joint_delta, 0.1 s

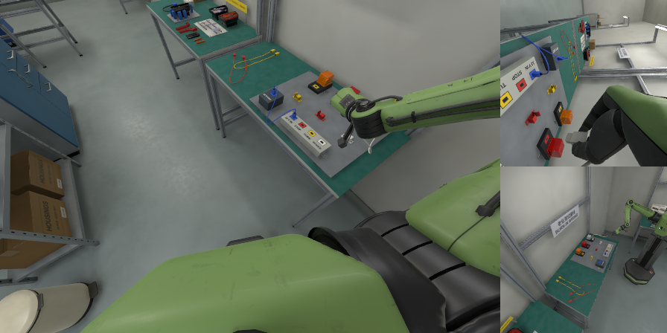R joints -37 118 126 -58 71, 511 -429 243, 36 -69 -62, 92 37 12, 6, tips 16 32 125, 16 60 126, 7 45 62, -10 43 56. Torso joints 724. Base. Camera 116 -12 652, 48 -9 -87, -18 -98 0

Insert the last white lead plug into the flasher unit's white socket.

R457541458567578494t501518494i503483494m500500500r500500500
